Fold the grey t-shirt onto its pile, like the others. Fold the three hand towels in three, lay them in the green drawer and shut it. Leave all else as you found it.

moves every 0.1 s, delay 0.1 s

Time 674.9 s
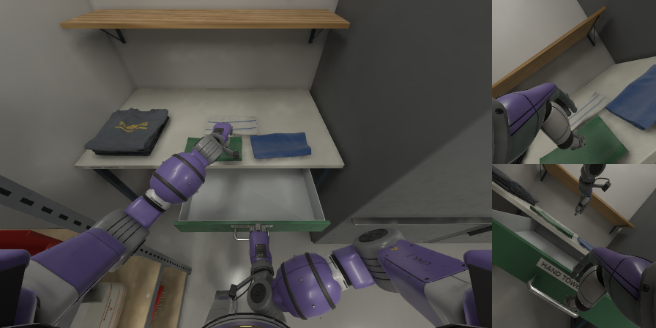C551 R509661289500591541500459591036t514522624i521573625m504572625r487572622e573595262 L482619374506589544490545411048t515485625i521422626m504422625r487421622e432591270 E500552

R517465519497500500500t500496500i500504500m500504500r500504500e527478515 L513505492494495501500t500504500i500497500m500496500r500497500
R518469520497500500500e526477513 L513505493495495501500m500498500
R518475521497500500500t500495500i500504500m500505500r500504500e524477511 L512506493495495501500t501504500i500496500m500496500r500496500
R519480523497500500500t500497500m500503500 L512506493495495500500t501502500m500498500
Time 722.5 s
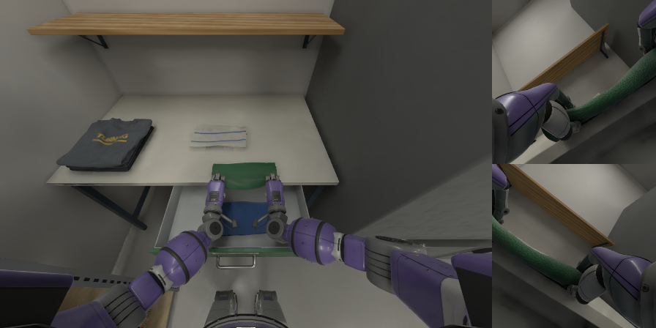C551 R525652343501564577500423564004t516542622i520561626m504560625r487556621e575595259 L474652343500563578499578437005t516459621i521439625m504439624r488441621e437604236 E500552

Ri500481493
hold
Lt502478490m500508497
Lr500502500
Rt502524489 L500501500
Rm501490496 Li499519493
Lr500503499
Rr500498500 L500501500
Ri499480492 Lm500509497
Rt502524488
R500498500 L501499500499499500500
R500491499497500500500 L501491499497499500500t502477489
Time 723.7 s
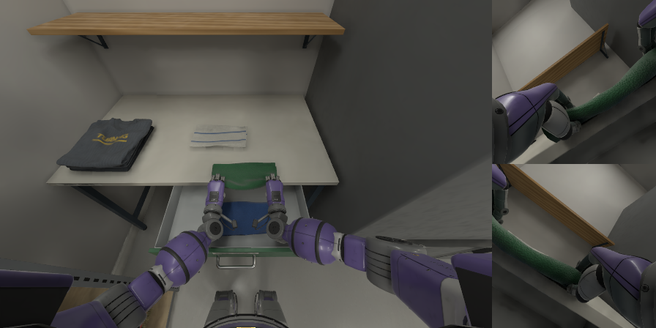C551 R525652343501564577500423564004t517542622i522561626m505560625r487554622e575595259 L474652343500563578499578437004t516459622i521439626m504440625r487442621e437604236 E500552

R500483498495500500500 L501483498494500499500
R501478497494500500500 L500478497494500499500
R501479496494499501500m500490496 L501478496494500500500r500502499
R501480495494499501500 L500479495494500501500e501500485
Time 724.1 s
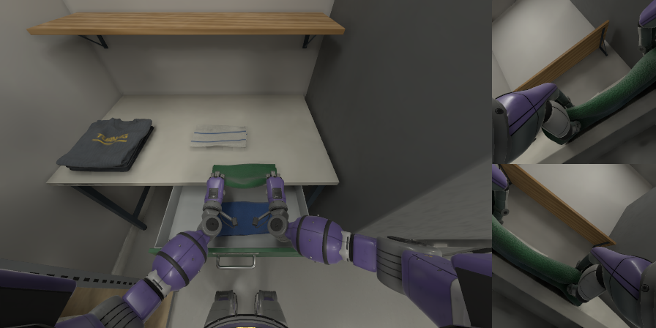C551 R525647342501568573500427568003t517542622i522560626m505560625r487553622e580593258 L474647342501568573500573432004t516459622i521439626m503440625r487443621e437605230 E500552

R501479494494500500500 L500479494494500500500m501509496e497499488
R500478492493500500500 L500479493494500500500e495498490
R499478491493500500500 L500479491494500500500i499519492e496499490
R500478489493500500500m500490496 L500478489493500500500e489497493
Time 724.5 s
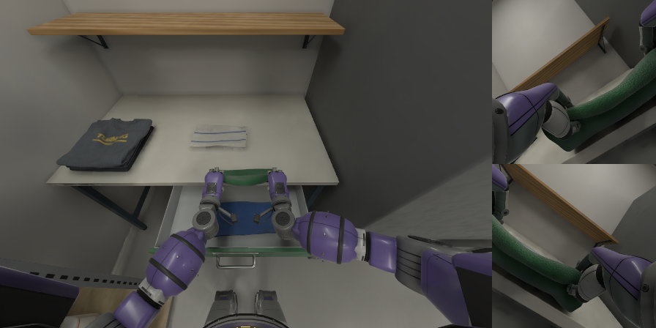C551 R525639339501574567500433574003t517542623i522560626m504559625r487553622e587589257 L475639339501574567500567426004t516459622i521439626m504441625r487443620e437605225 E500552

R500481488493500500500 L500481487493500501500
R500483489493500500500t502525488e510491502 L500483488493500501500t503476489i500519493
R500490489493500500500e508493503 L500491488492500500500
R500496491493500500500 L500495491493500500500
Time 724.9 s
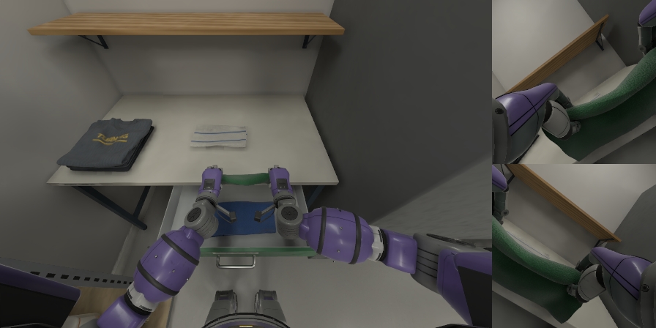C551 R525630334500581559500441581003t517542623i522560626m504558625r487553622e593586257 L475631334500580560500560420004t516459622i520439625m504441625r487443620e432604223 E500552

R500500492493500500500 L500499492493500500500
R500502493493500500500 L500502493493500500500t502475488i498519492
R500503494494500500500 L500504494493500500500
R500502497496500500500
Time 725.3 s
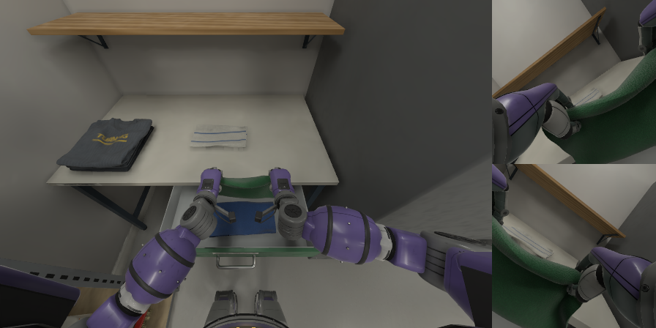C551 R525630330500586551500449586003t517541623i522560626m504558625r487553622e594584258 L475630330500586551500551414004t517460623i522439626m504441625r487443620e429603224 E500552

R500501499
hold
hold
hold
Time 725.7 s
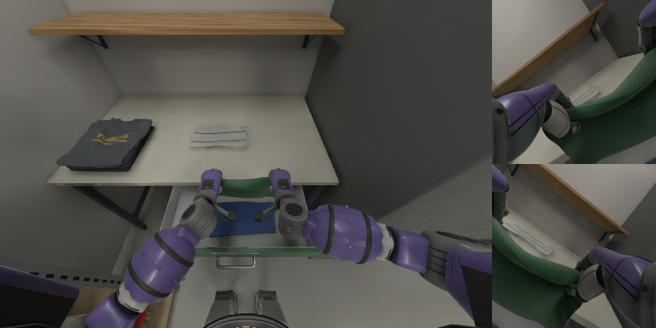C551 R525630329500588548500452588003t517541623i522560626m504558625r487553622e595584258 L475631329500588548500548412004t516460623i521439626m504441625r487443620e428603225 E500552

hold
hold
hold
hold
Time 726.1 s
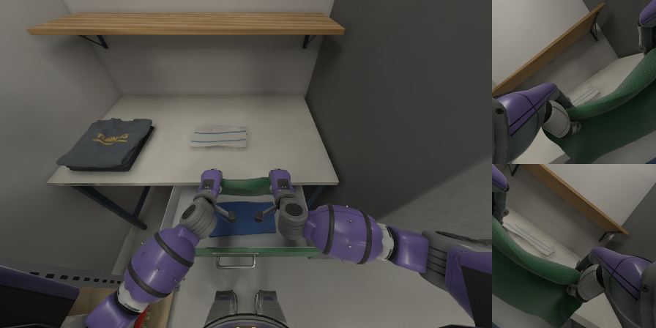C551 R525630329500588548500452588003t517541623i522560626m504558625r487553622e595584258 L475631329500588548500548412004t516460623i521439626m504441625r487443620e428603225 E500552

hold
hold
hold
hold
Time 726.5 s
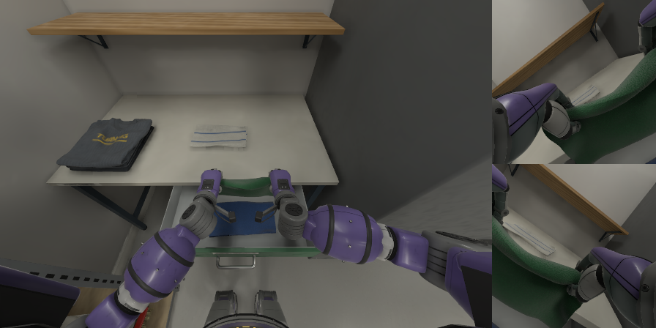C551 R525631329500588548500452588003t517541623i522560626m504558625r487553622e595584258 L475631329500588548500548412004t516460623i521439626m504441625r487443620e428603225 E500552

hold
hold
hold
hold
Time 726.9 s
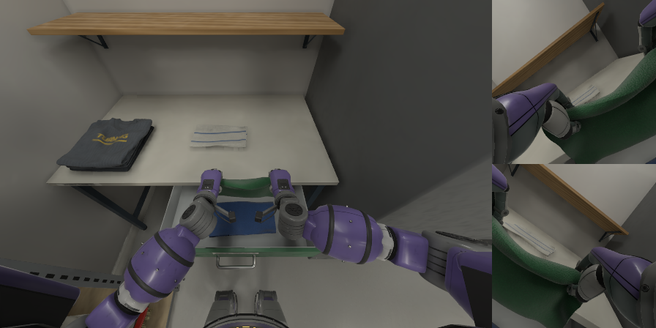C551 R525631329500588548500452588003t517541623i522560626m504558625r487553622e595584258 L475631329500588548500548412004t516460623i521439626m504441625r487443620e428603225 E500552

hold
hold
hold
hold
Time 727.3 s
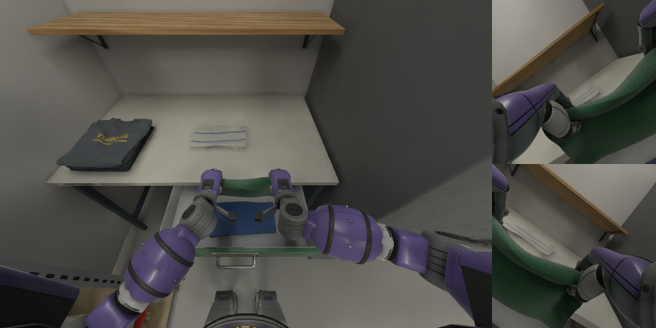C551 R525631329500588548500452588003t517541623i522560626m504558625r487553622e595584258 L475631329500588548500548412004t516460623i521439626m504441625r487443620e428603225 E500552

hold
hold
hold
R498507503499500500500 L498507503499500500500
R497514506 L497514505
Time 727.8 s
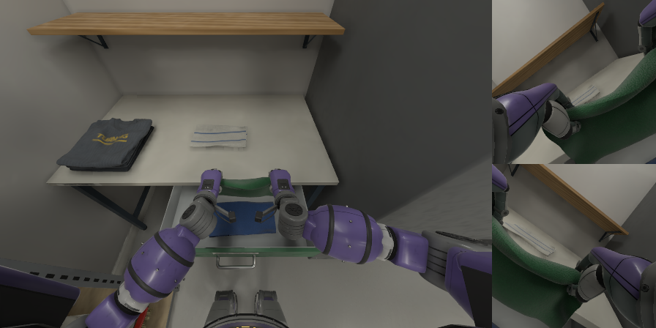C551 R525631329500588548500452588003t517541623i522560626m504558625r487553622e595584258 L475631329500588548500548412004t516460623i521439626m504441625r487443620e428603225 E500552

R497518507498500500500 L497518506499500500500
R498518506 L498518506499500500500
R498520505498500500500 L499520506498500500500
R500520505 L499520505
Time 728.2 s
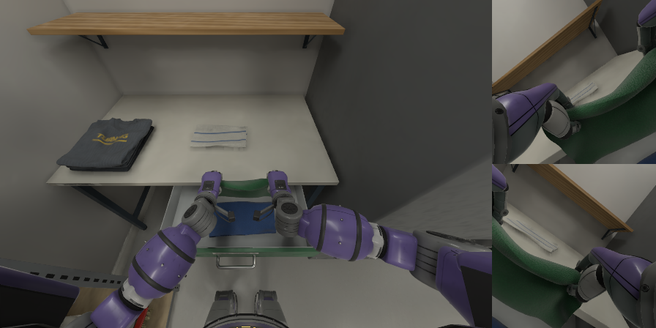C551 R524637332500589546500454589003t517541623i522560626m504558625r487553622e591586258 L474637332500588547500547412004t516460623i521440626m504441625r487443620e429603226 E500552

R500520505499500500500r500499499e493503503 L500520505498500500500
R500520505499500500500 L500520505
R500520504498500500500 L500520504
R500519501 L500519502499500500500
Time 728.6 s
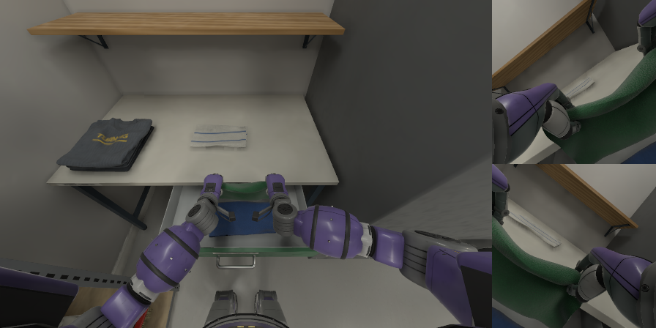C551 R524645334501589545500455589003t517541623i522560626m504558625r487552621e588588259 L473646334500589545500545411004t516460623i521440626m504441625r487443620e432604228 E500552

R501515497498500500500 L500516497498500500500
R500514493498500500500i498481492 L500514493497500500500e499500499
R500512489498500500500 L500512488e497499494
R499513485498500500500 L500512486498500500500e499499491
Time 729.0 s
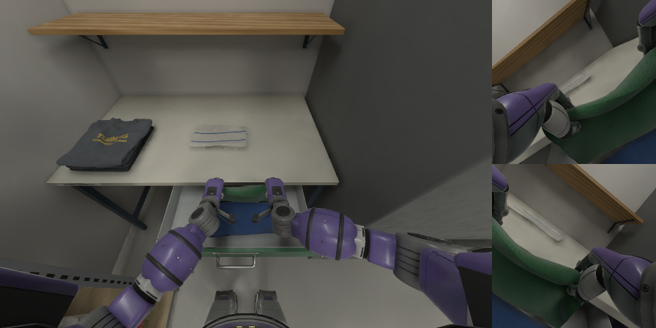C551 R524652333501591543500457591003t517541623i523560626m504558625r487552621e586590258 L473653333500590543500543410004t516460623i521440625m504441625r487443620e434604228 E500552

R500512484497500500500t501526487 L500512484497500500500
R500512484497500500500 L500512484497500499500
R501512484497500500500 L500512484497500500500
R500512485497500500500 L500512485497500500500
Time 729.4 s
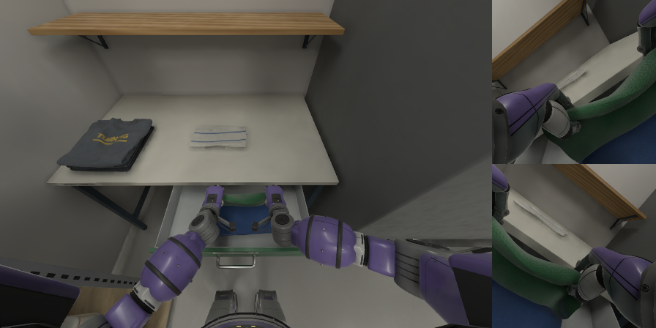C551 R524658327501592539500461592003t518541623i523559626m504557625r487552621e586591256 L473658327500592539500539408004t516460623i521440625m504441625r487443620e433604224 E500552

R500511487497500500500e500501498 L500511486497500500500
R500510489496500500500 L500510488497500500500
R500509490496500500500 L500510490496500500500
R500509490496500500500 L500510491496500500500
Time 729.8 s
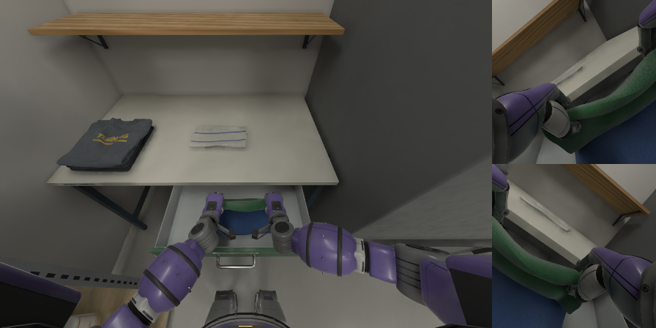C551 R524662321501594535500465594003t518541623i523559626m504557625r487552621e586592254 L473662321500593536500536407004t516460623i521440625m504441625r487444620e434604220 E500552

R499509491496500500500 L499509491496500500500
R500508493496500500500 L499507492496500500500
R500505495 L500504496
hold
